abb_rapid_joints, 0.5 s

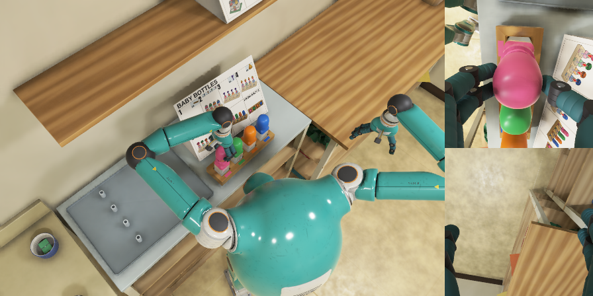R joints 84 146 -58 135 128 -95 -26, 151 -429 281, 0 0 -100, 75 66 0, 126, tips 0 -75 146, 12 74 147, -12 74 147. L joints 99 54 -70 119 -76 90 111, 350 89 186, -1 0 -100, 91 42 -1, 42, tips 0 29 145, 12 -30 146, -12 -29 146. Torso joints 487. Base. Camera -305 346 1453, 46 -18 -87, -34 -94 2
T_ROB_R: MoveAbsJ [84.2,145.9,-57.9,135.5,128.1,-95.4,-26.3], vmax, fine, tool0;
T_ROB_R: g_MoveTo 126.1;
T_ROB_R: Set_thumb [0.0,-74.9,145.6];
T_ROB_R: Set_index [11.5,73.6,146.7];
T_ROB_R: Set_middle [-11.5,73.6,146.7];
T_ROB_L: MoveAbsJ [99.2,54.3,-70.2,118.6,-75.6,90.4,110.8], vmax, fine, tool0;
T_ROB_L: g_MoveTo 41.8;
T_ROB_L: Set_thumb [0.0,29.4,144.9];
T_ROB_L: Set_index [11.5,-30.1,146.2];
T_ROB_L: Set_middle [-11.5,-28.8,146.4];
Set_torso [486.5];
Set_base [0.0,0.0,0.0];

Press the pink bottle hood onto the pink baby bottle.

T_ROB_R: MoveAbsJ [84.1,145.7,-57.8,135.4,128.0,-95.4,-26.2], vmax, fine, tool0;
T_ROB_L: MoveAbsJ [95.3,53.2,-72.9,119.8,-80.9,87.4,111.5], vmax, fine, tool0;
T_ROB_L: g_MoveTo 27.1;
T_ROB_L: Set_thumb [0.0,-0.2,133.8];
T_ROB_L: Set_index [11.5,-5.5,139.2];
T_ROB_L: Set_middle [-11.5,-5.2,138.5];
Set_base [-0.1,-0.2,0.0];
